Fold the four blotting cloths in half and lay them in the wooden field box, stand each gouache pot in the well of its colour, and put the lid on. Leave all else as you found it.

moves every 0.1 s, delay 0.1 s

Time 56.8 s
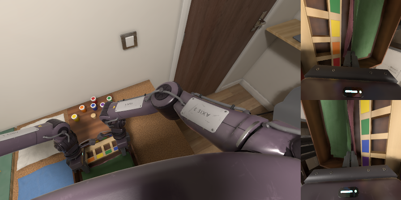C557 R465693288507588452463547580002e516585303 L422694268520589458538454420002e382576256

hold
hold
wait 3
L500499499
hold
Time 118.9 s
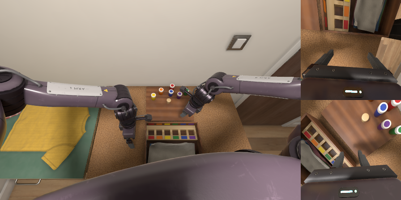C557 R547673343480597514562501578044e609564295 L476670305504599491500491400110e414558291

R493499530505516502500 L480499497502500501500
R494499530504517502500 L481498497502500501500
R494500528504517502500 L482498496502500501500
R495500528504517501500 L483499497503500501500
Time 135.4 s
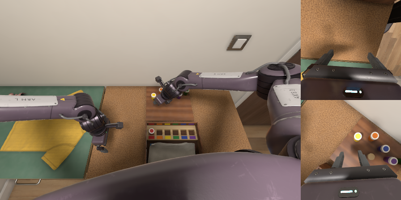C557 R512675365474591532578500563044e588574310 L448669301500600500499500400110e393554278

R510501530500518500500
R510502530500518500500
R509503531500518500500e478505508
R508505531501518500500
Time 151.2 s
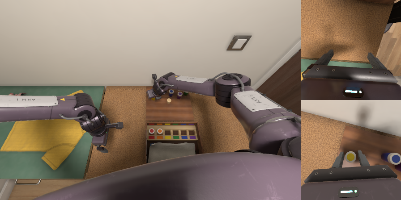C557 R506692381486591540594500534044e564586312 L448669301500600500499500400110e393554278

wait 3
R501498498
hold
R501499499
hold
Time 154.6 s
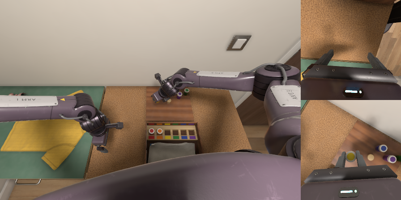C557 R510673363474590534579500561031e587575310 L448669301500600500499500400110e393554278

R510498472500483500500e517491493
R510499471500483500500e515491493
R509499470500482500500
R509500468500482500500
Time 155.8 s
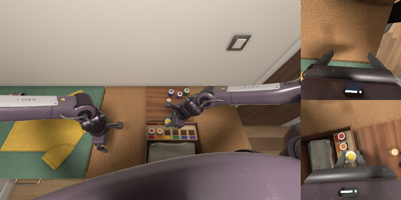C557 R523675322457590503507500600031e608566296 L447669301500600500499500400110e393554278

R503530485499493500500
R501526493
R500516497
R500507498
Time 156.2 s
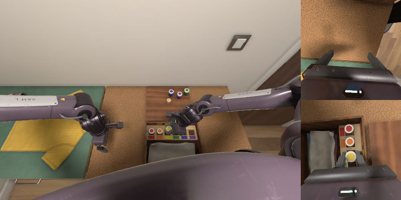C557 R524686318457590500501501600031e605571298 L447669301500600500499500400110e393554278

hold
R500499499501500499500
hold
hold
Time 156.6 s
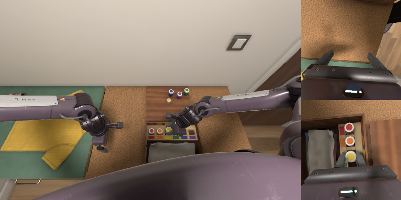C557 R524687318458591500500500600031e605571298 L447669301500600500499500400110e393554278

hold
hold
R499499500
R499500500
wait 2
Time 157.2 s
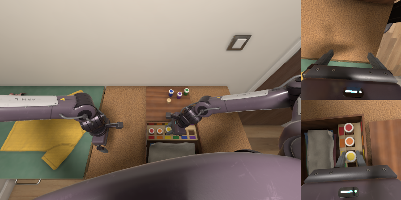C557 R524687318458591500500500600031e604572298 L447669301500600500499500400110e393554278

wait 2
R500500499
hold
R500501499
R500502499
R500502499
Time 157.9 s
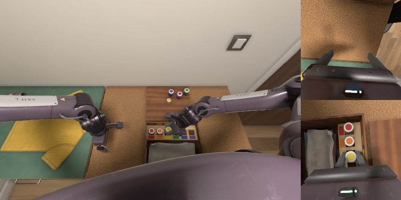C557 R524688318458591500501500600031e604572298 L447669301500600500499500400110e393554278

R499502499
R500502498
hold
hold
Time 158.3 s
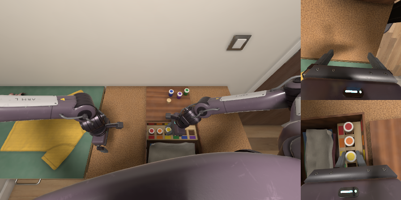C557 R524688318458591500500500600031e604573298 L448669301500600500499500400110e393554278

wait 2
R500501499
R500502499
R500504499
R500505500
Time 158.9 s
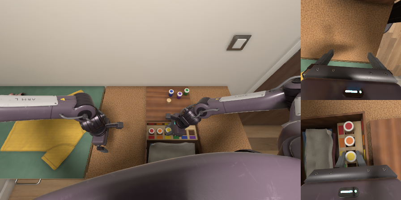C557 R524689318458591500500500600031e604573298 L448669301500600500499500400110e393554278

R500504500
R500504499500500500500
R500503498
R500502499
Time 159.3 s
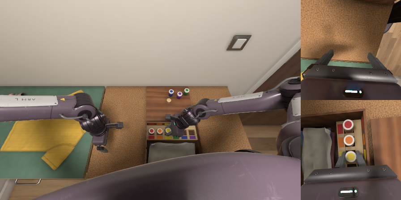C557 R524692318457591500500500600031e603574299 L448669301500600500499500400110e393554278

R500501499
hold
hold
R500499499500500500513
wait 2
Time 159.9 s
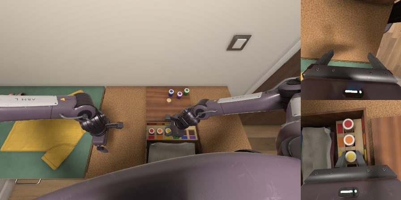C557 R524692318457590500500500600032e602575299 L448669301500600500499500400110e393554278

hold
hold
hold
R500494499
R500486499e503490502
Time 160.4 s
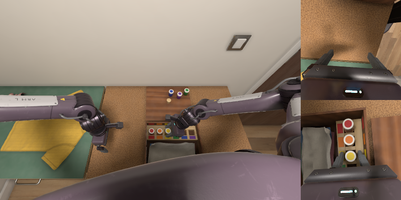C557 R524692318458591500500500600044e603574299 L447669301500600500499500400110e393554278

R501475501
R502467506500502500500
R505469516500508500500
R509477525500513500500
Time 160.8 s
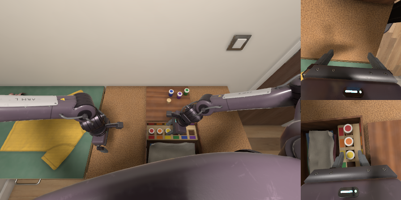C557 R525681320457590501503500600044e607567297 L448669301500600500499500400110e393554278

R512488528500516500500
R513494528500518500500
R513497526500518499500
R513497524500517500500
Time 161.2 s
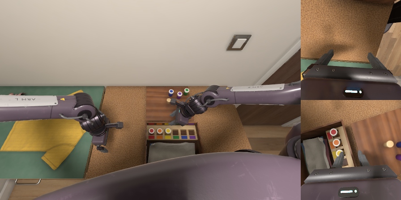C557 R530676333459591512528500596044e610566294 L447669301500600500499500400110e393554278

R512497522500517500500
R513497521501517500500
R513498521501518500500
R513499521500518500500
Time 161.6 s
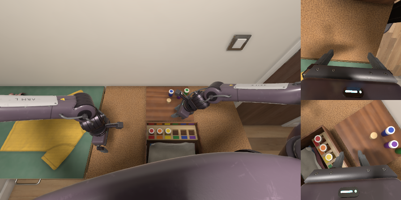C557 R536675343464590522552500585044e611566293 L447669301500600500499500400110e393554278

R513499522500517500500e496500505
R513498522500517500500
R513499522500517499500
R513499522500517499500
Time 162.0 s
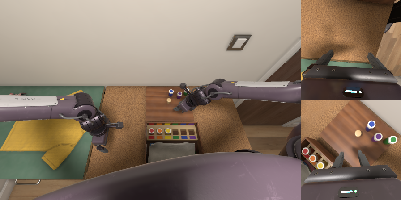C557 R542675353471591531573500568044e610566294 L447669301500600500499500400110e393554278

R514499522501518500500
R516500521500518500500
R516500521500517500500
R516500522500517500500
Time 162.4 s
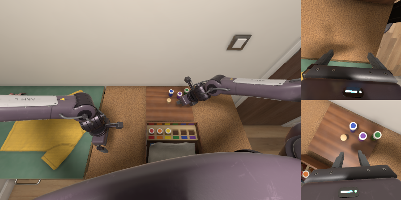C557 R549675363480591537589500546044e608567296 L447668301500600500499500400110e393554278

R516500521500517500500
R516500521500517499500
R515501522500518499500e487504511
R514502522501518500500e485504513
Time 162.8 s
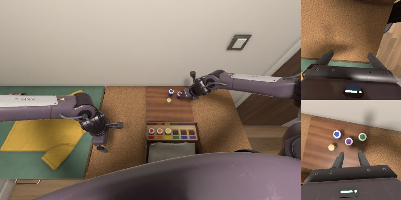C557 R556676373491591541598500521044e604569299 L447668301500600500499500400110e393554278

R513503523501517500500e483507513
R512504524500517500500
R508508525500516500500
R505512524500514499500
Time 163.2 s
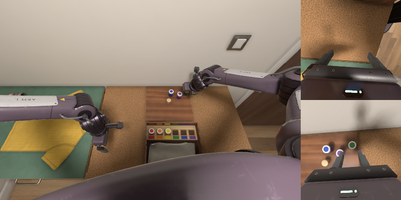C557 R561678383501591542600500498044e599572303 L447669301500600500499500400110e393554278

R502512516500509499500
R500509508500505500500
R499505502
hold
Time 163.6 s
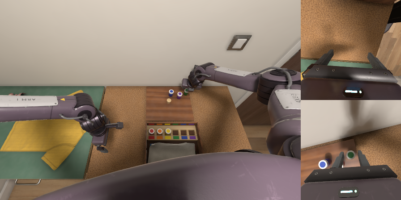C557 R563683390507591541599500483044e590577307 L448669301500600500499500400110e393554278

hold
hold
R500501499
R500503499
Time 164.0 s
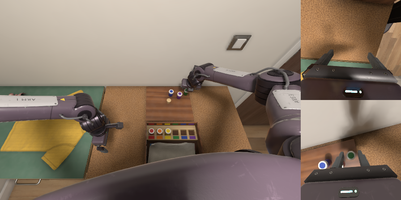C557 R563684391507591541598500483044e589577307 L447669301500600500499500400110e393554278

R500507499
R499510499
R498512498501500500500
R499511498
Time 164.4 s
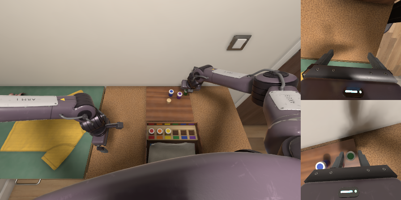C557 R563688391507591541598500483044e587580307 L448669301500600500499500400110e393554278

R500508498
R499504499
hold
R500500498
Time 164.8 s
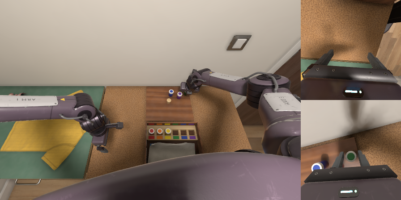C557 R563691391507591542598500483044e585582307 L448669301500600500499500400110e393554278

R500499498
hold
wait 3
R499498498
hold
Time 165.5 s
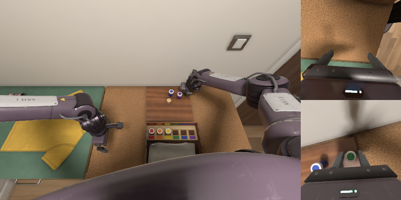C557 R563691391507591542598500483044e585582307 L448669301500600500499500400110e393554278

R500498498
hold
hold
R499499499500500500497
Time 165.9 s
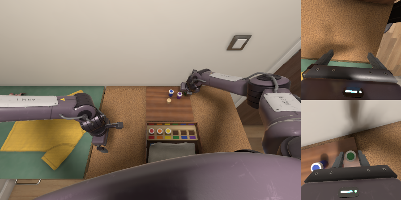C557 R563691390507591542598500483044e586582307 L448669301500600500499500400110e393554278

hold
hold
hold
R500498498500500500497
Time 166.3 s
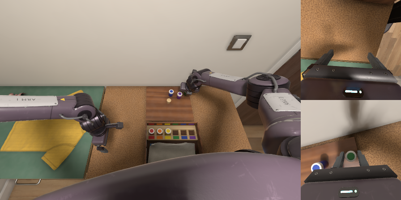C557 R563691390507591542598500483041e586582307 L448669301500600500499500400110e393554278

hold
R500499499500500500497
R500499499
R500499498501500499497
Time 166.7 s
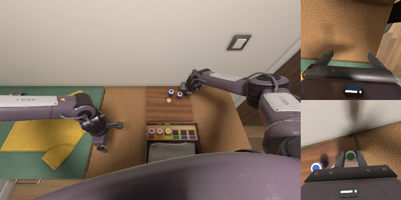C557 R563691390507591542598500483035e586582307 L448669301500600500499500400110e393554278

hold
R499499498500500500497
R499498499
R499498499500500500497
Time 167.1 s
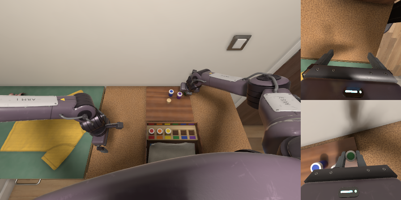C557 R563691390508590542598500483031e586582307 L448669301500600500499500400110e393554278

hold
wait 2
R500493498
R500485498
R499473497500500501500e511485502
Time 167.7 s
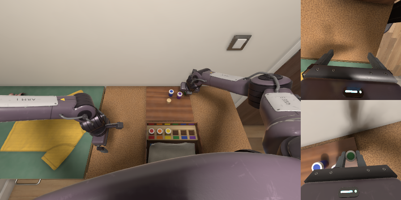C557 R563689390508590542598500483031e588580307 L448669301500600500499500400110e393554278

R498465493500499501500
R497465483500494500500
R494472473500489500500
R492482470500486500500
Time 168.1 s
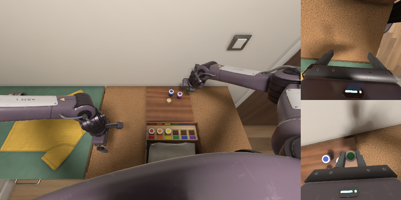C557 R561675383503590542600500491031e599571303 L448669301500600500499500400110e393554278

R491492471500484500500
R490497474500482500500
R490498476500482500500
R490498477500483500500
